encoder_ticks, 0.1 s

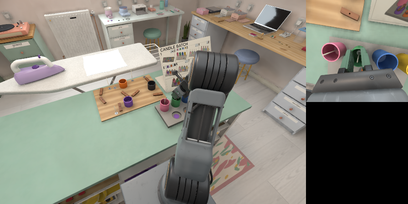R joints 40 28 109 42 36 88, 479 -250 99, 44 15 -89, 33 -95 0, 22. Torso joints 461. Base. Head -26 48. Camera 11 132 687, 60 -29 -74, -44 -90 0
2499,2365,3283,2529,2459,3052,22,461,0,0,2048,1752,2594

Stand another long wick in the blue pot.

2499,2356,3282,2521,2466,3063,22,461,0,0,2048,1751,2594
